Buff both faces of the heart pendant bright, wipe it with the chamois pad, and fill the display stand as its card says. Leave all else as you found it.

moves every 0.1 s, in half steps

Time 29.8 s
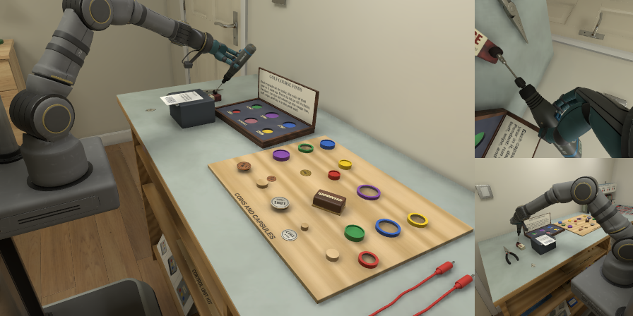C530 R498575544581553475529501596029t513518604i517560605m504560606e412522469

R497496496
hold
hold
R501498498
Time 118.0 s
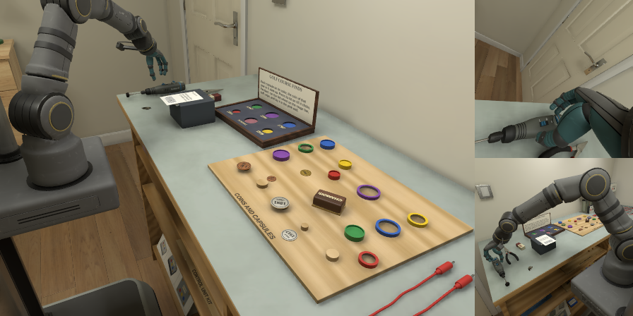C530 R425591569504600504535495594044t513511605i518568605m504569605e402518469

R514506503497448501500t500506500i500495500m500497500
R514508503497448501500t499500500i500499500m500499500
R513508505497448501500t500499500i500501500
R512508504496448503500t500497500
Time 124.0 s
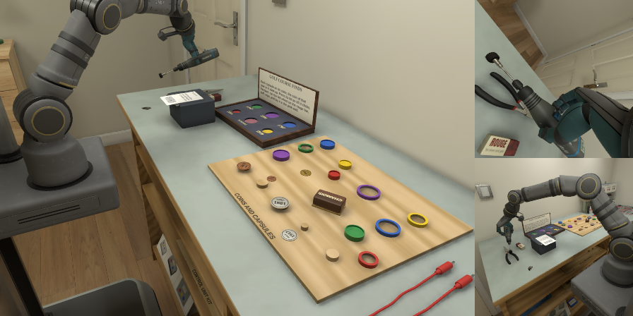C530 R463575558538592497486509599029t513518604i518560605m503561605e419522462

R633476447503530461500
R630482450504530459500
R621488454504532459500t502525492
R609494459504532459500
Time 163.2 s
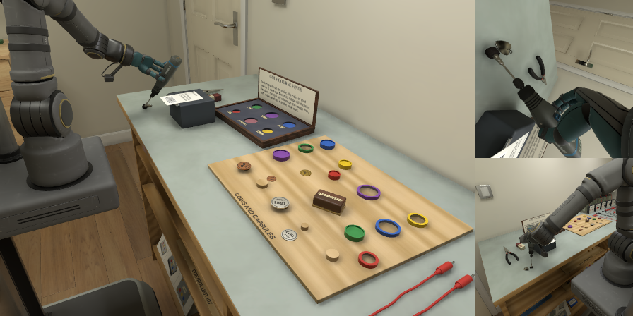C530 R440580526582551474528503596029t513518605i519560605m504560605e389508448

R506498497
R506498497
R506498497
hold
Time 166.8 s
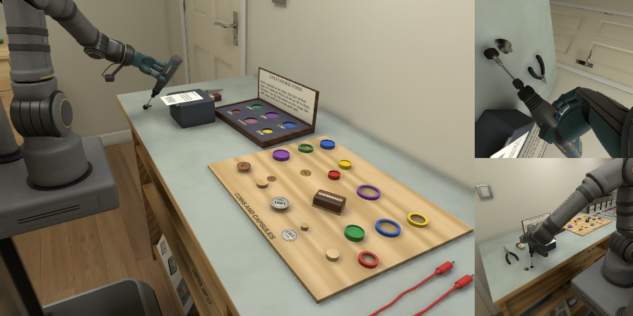C530 R440580526582551474528503596029t512518604i518560605m504561605e389508448

hold
hold
hold
R503486499504502514500t502526491i499484495m500490496
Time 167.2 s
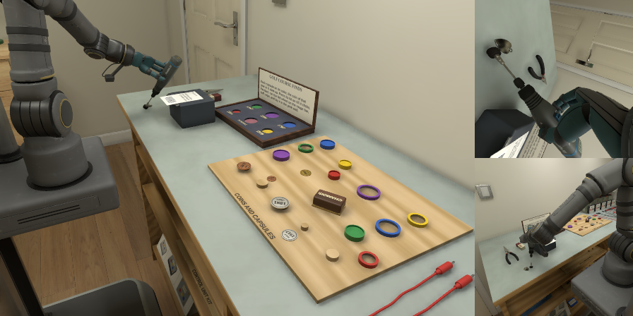C530 R440580526582551474528503596029t513518604i518560605m504561605e389508448

R505474498506502526500t502527491
R516470495508502527500i499483495
R525474491t502528491
R523484492
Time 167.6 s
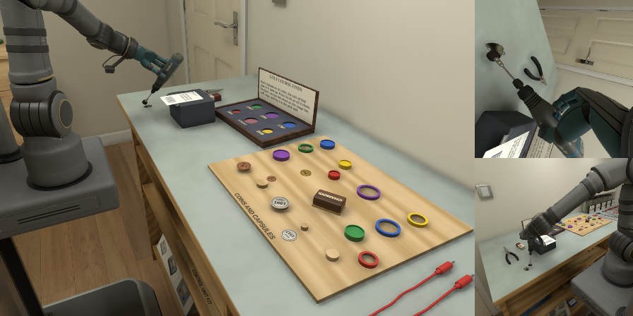C530 R442576525575561475529504596029t514518604i517560605m504560605e390507443

R515490494
hold
Rt502527491
hold
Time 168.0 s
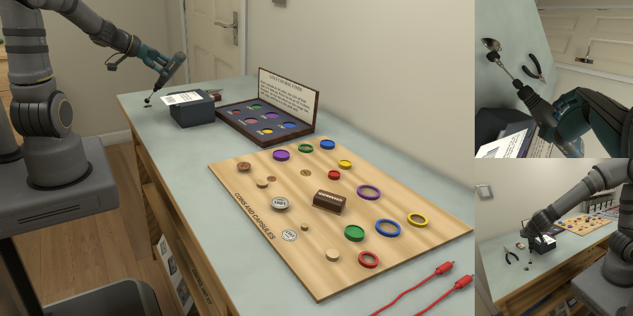C530 R443575525575562476528504596029t514518604i517560605m504560605e390507442

Rt501526492i500484496
hold
hold
hold
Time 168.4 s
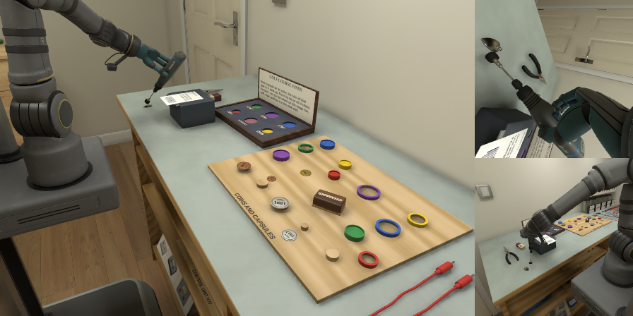C530 R443575525575562476529504596029t514518604i518560605m504560605e390507442

hold
Rt501525492m500491497
hold
hold
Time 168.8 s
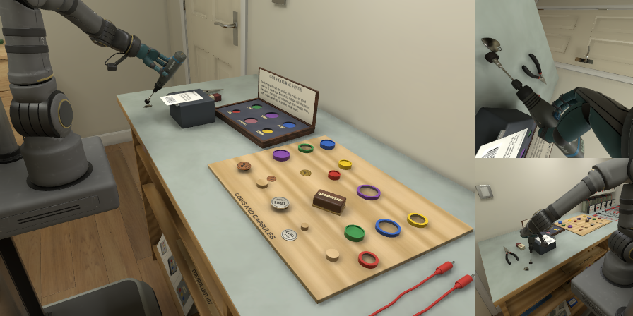C530 R443575525575562476529504596029t514518604i518560605m504560605e390507442

hold
hold
hold
hold
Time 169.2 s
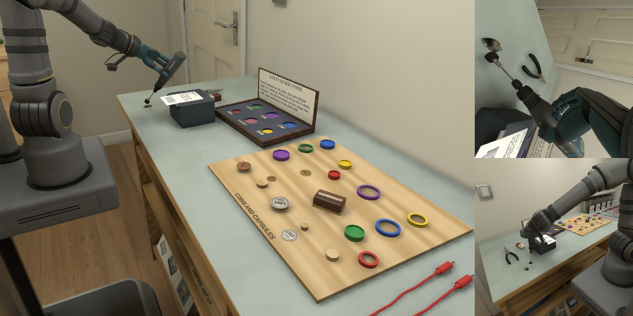C530 R443575525575562476529504596029t514518604i518560605m504560605e390507442

hold
hold
Rt500524493i499485496
hold
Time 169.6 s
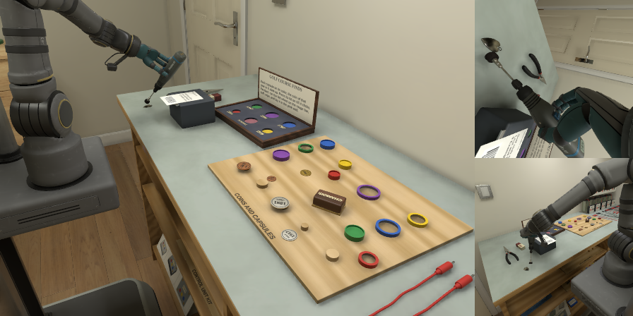C530 R443575525575562476529504596029t514518604i518560605m504560605e390507442

hold
hold
hold
hold
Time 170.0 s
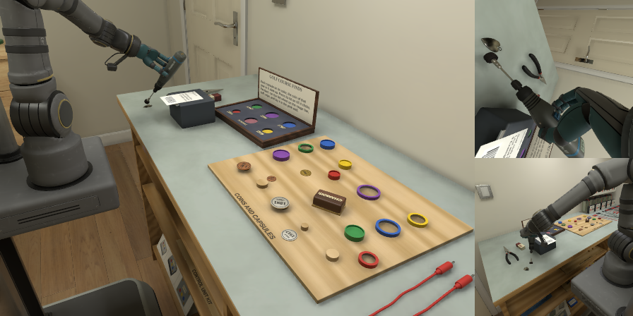C530 R443575525575562476529504596029t513518604i518560605m504560605e390507442

hold
hold
hold
R499498518500500496500
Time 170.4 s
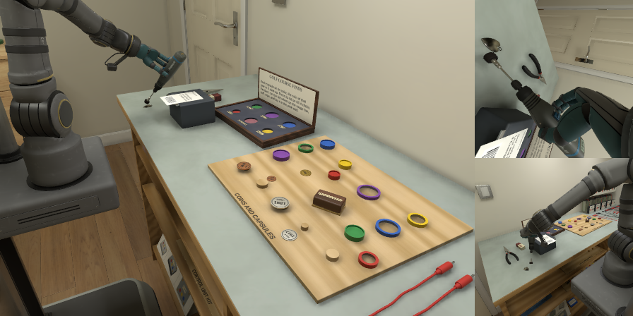C530 R443575525575562476529504596029t513518604i518560605m504560605e390507442

R498498533501502494500
R498498533
hold
R501498507
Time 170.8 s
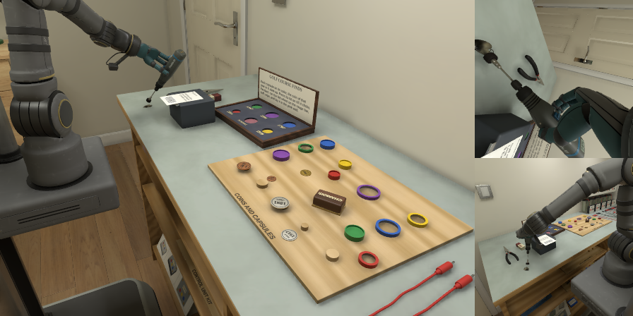C530 R443575529576560475530503596029t513518604i518560605m504560605e390508447

R502498501
hold
hold
hold
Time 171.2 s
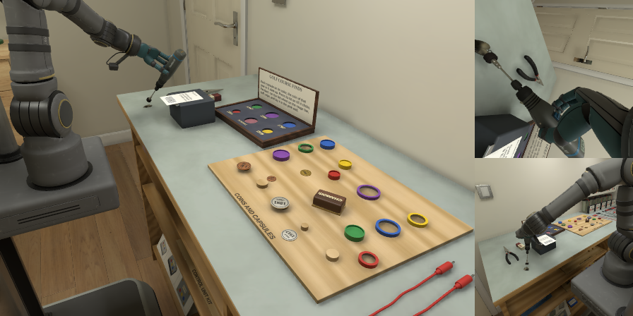C530 R443575530576560475529502596029t513518604i518560605m504560605e390508447

hold
hold
hold
R501498498
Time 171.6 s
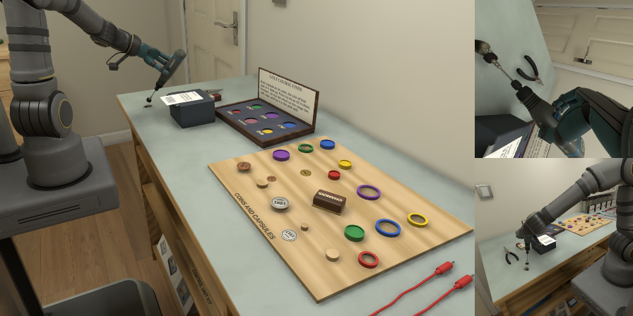C530 R443575530576560475529502596029t513518604i518560605m504560605e390508447

hold
hold
hold
R490506501503502499500
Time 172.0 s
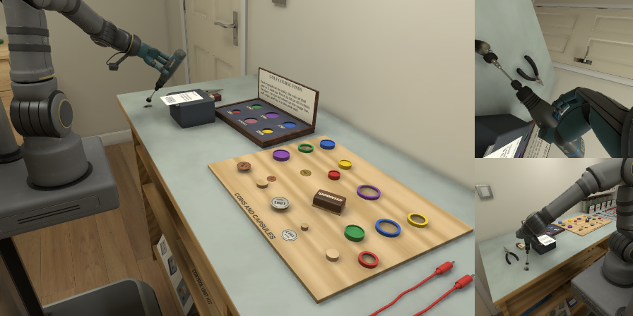C530 R443575530576560475529502596029t513518604i518560605m504560605e390508447

R481514506507504499500
R478520506
R486518504504504500500t502525493m499492498
R496514500
